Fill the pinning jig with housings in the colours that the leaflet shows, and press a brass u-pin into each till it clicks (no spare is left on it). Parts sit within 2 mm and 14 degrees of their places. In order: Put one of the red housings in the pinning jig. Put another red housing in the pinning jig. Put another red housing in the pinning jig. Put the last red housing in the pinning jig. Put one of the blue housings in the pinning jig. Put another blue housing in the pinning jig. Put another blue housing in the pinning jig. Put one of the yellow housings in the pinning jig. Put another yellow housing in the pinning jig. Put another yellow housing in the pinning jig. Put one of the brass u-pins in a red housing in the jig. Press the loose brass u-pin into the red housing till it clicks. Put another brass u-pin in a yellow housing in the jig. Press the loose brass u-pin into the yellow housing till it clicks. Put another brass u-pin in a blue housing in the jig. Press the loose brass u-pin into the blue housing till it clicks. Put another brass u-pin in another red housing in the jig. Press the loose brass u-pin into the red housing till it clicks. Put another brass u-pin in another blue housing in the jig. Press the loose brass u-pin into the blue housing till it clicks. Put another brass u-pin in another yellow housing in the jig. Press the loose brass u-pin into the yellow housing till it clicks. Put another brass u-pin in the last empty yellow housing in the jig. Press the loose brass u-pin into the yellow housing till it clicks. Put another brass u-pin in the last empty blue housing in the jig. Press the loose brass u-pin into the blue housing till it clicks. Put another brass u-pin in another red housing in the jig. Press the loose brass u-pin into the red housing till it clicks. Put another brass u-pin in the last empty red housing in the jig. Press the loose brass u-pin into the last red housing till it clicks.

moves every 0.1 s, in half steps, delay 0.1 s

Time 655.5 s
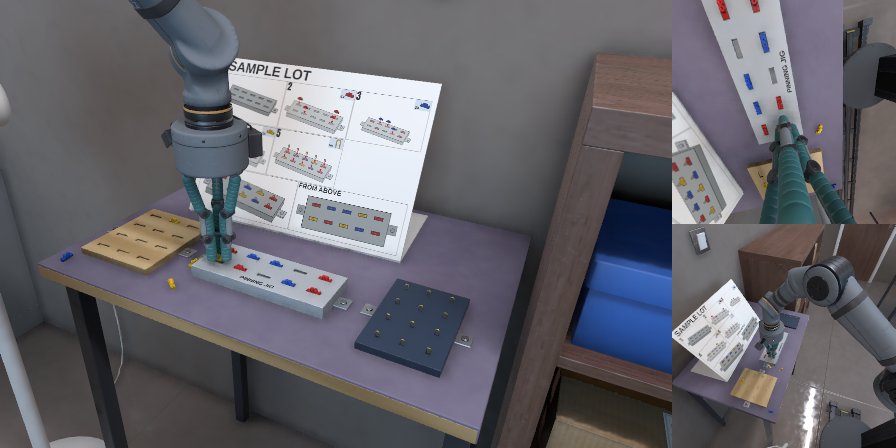C528 R460599417500600500509500400008e427486387

R500508500
hold
R500504500
hold
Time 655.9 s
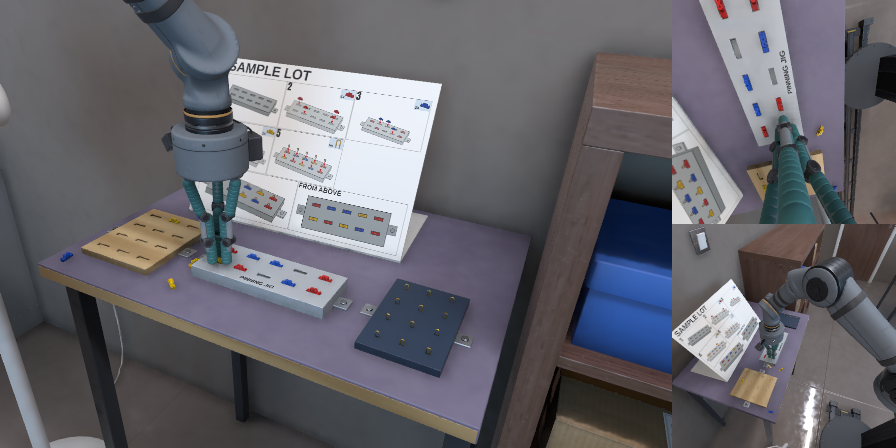C528 R460600417500600500508500400008e427487387

hold
hold
R500500500500500500506
hold
hold
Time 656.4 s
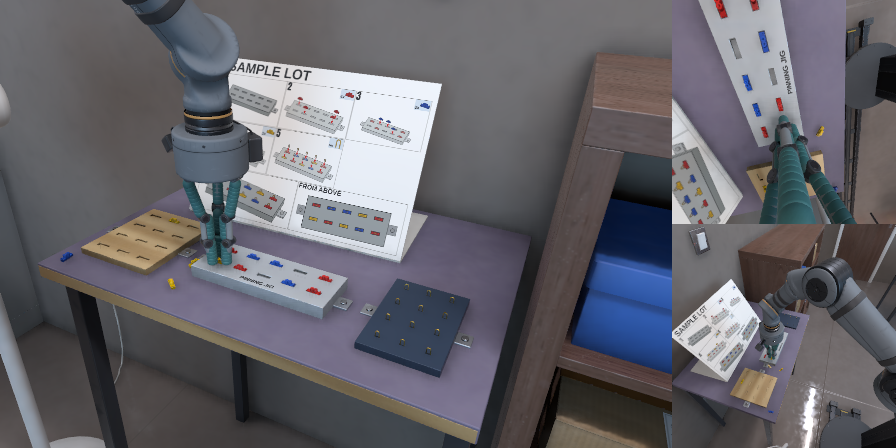C528 R460601417500600500509500400009e427487387

hold
hold
hold
R500492500
R500484500500500500511
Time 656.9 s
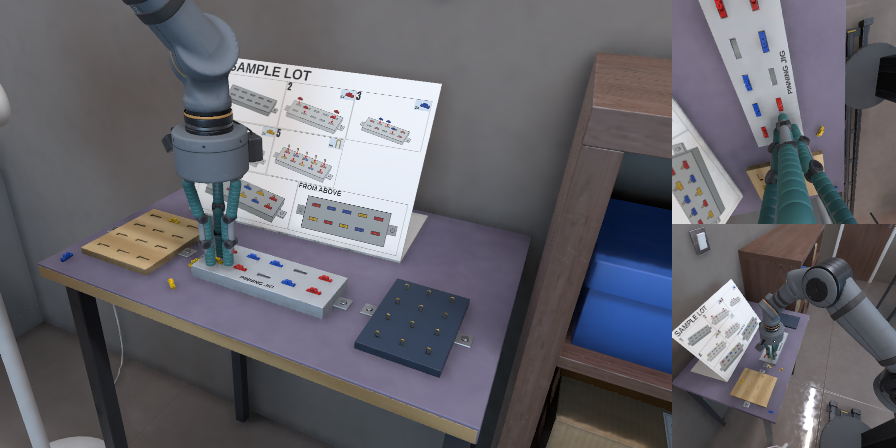C528 R460601417500600500509500400015e427487387

R497478503
R494478508
R480486527
R461496550
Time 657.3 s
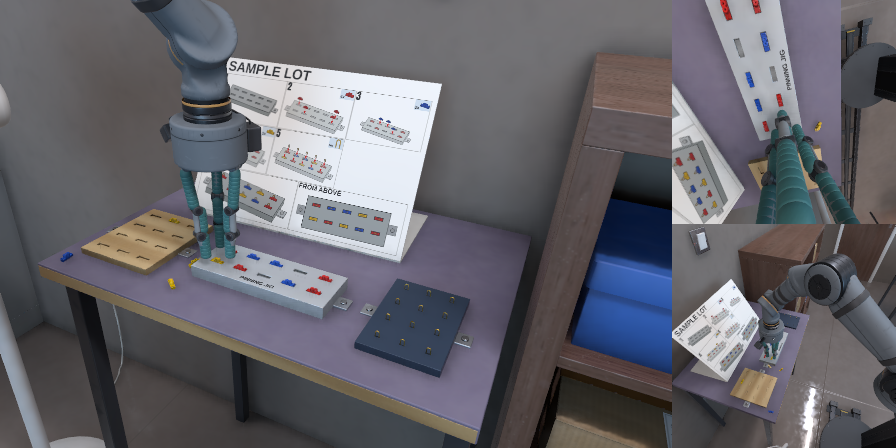C528 R460596418500600500509500400026e426485387

R440500575
R428500593
R425500596
R429500592
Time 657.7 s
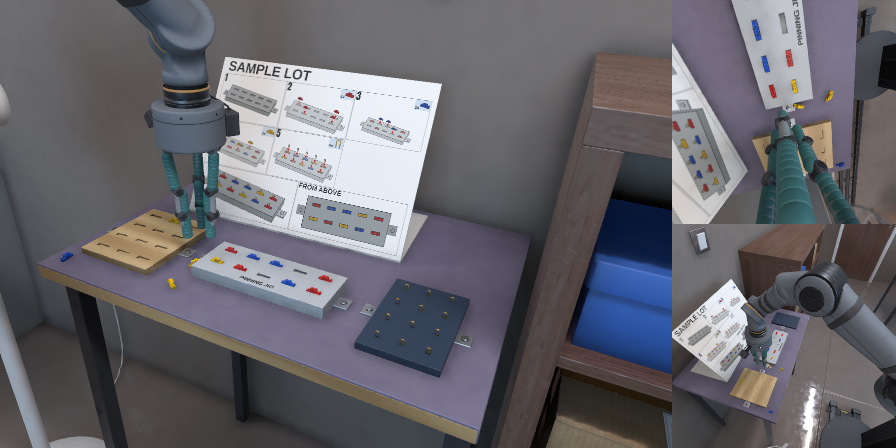C528 R448596433500600500509500400026e418488395

R442500576
R453500560
R471500538
R485502521
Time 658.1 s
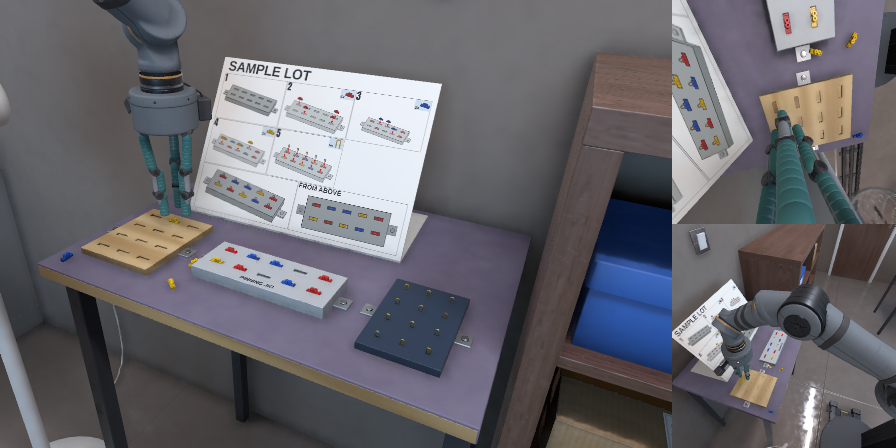C528 R433596451500600499509499400026e408495405

R495502509
R499502502
hold
hold
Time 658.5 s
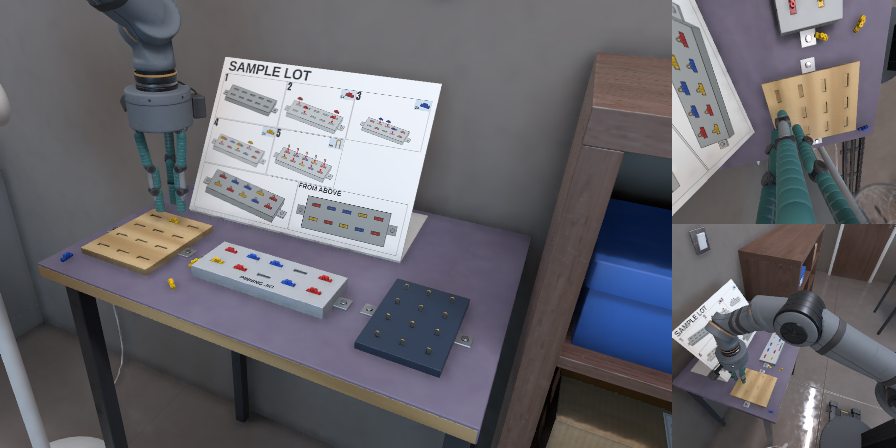C528 R432596452500600500509500400026e408496406

hold
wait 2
R504506498500500500490
R507510498
R508514499
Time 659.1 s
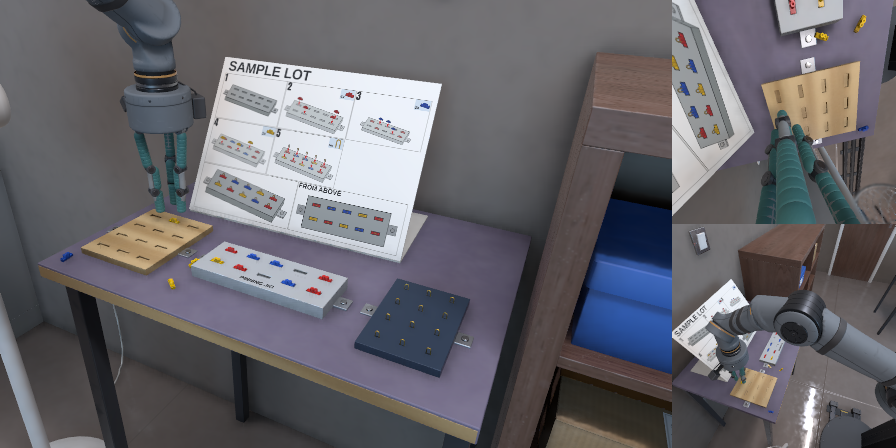C528 R432597452500600500509500400026e408496406

R506516499
R503518500
R500518500
R500512500
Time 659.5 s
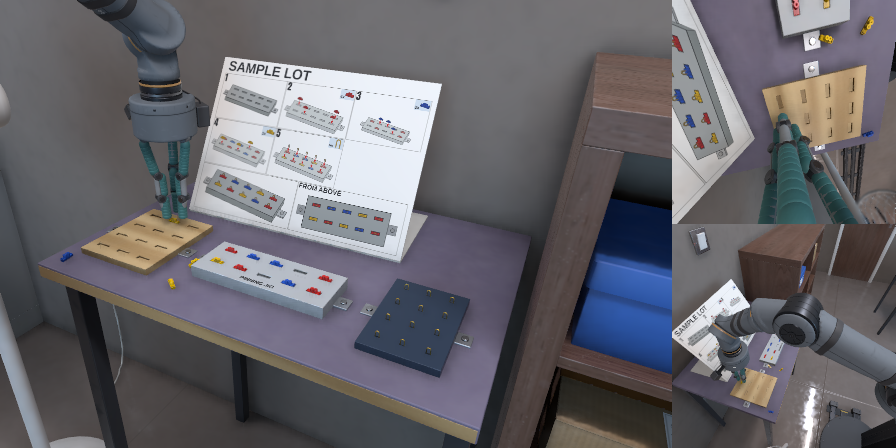C528 R434600452500600500509500400016e409498406

R500506500
R500504500
R500504500
hold
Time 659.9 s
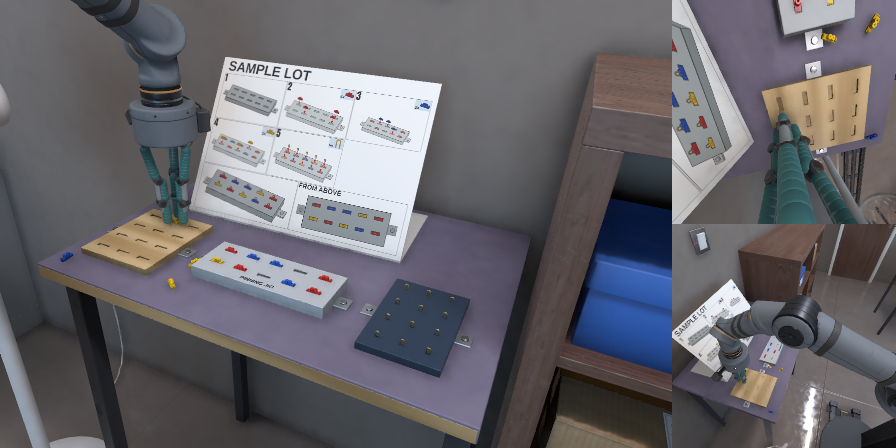C528 R434602452500600500508500400016e409499407

hold
R500500500500500500492
hold
hold
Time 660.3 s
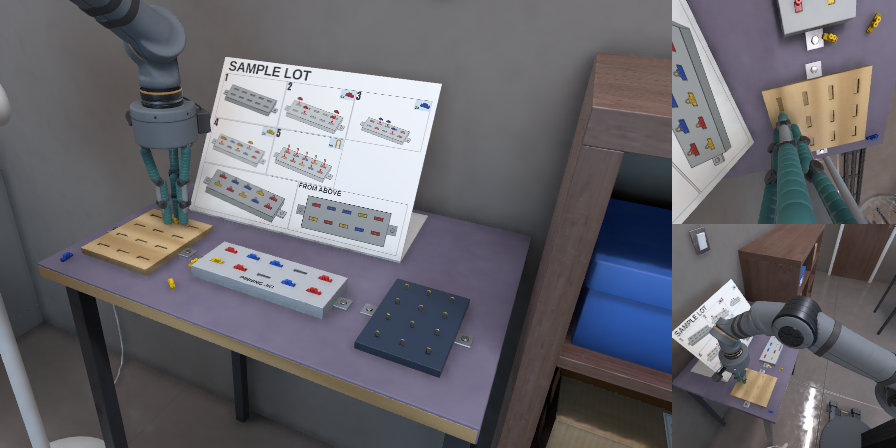C528 R434602452500600500508500400015e409500407

hold
hold
hold
R500492500500500500497
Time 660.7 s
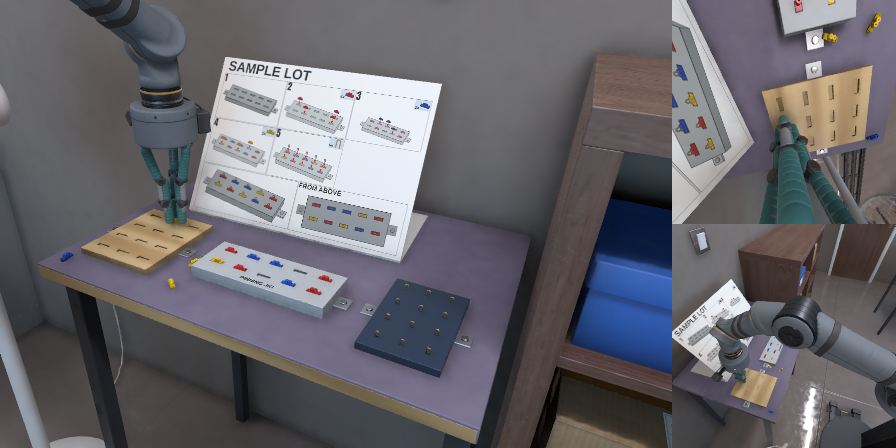C528 R434602452500600500509500400009e409500407

R500484500
R501476498
R506472492
R521478478
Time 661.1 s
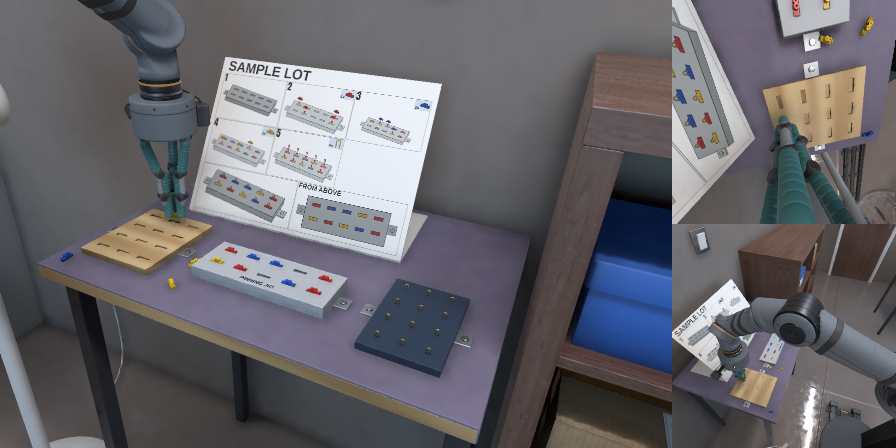C528 R434598452500600500509500400008e409498406

R539486462
R560494443
R576498428
R583500419
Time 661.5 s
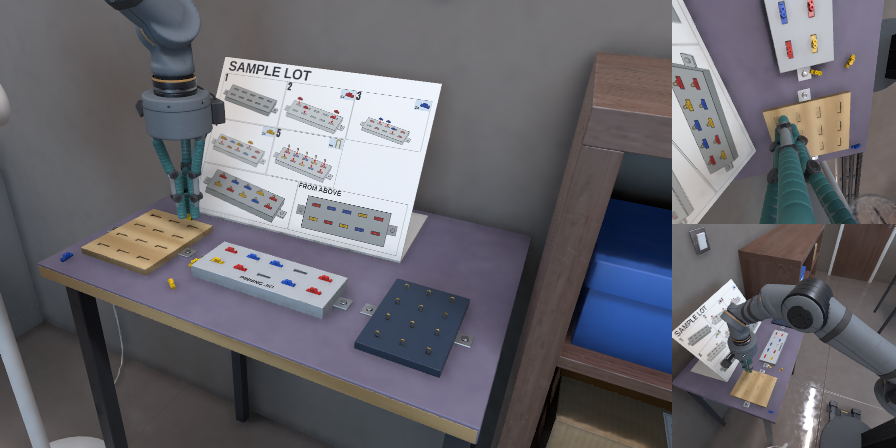C528 R444596442500600500509500400008e414492401

R583500419
R585500417
R583500419e551498454
R578500422
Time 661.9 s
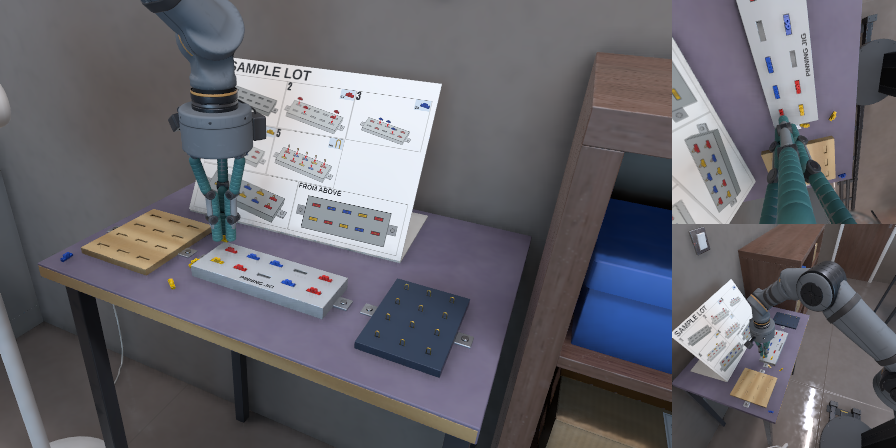C528 R463596424500600500509500400008e426489391

R568500431
R556500445
R540502461
R524504478
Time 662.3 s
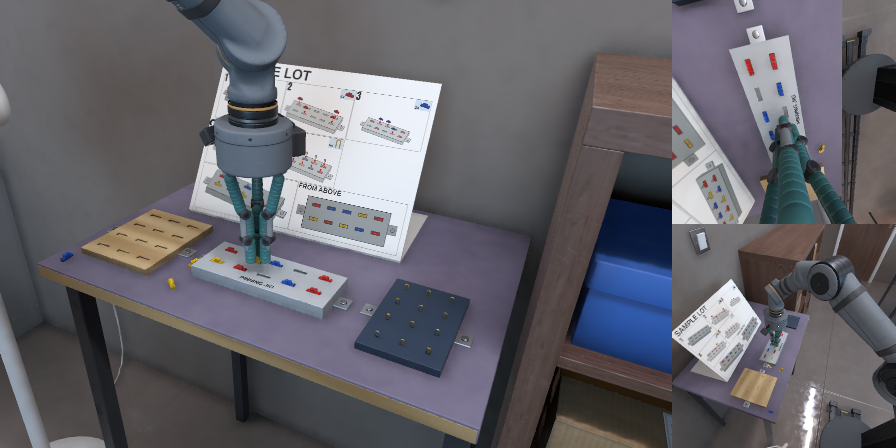C528 R478596410500600500509500400008e438489381

R512504489
R505506497
R503506500
R500504500
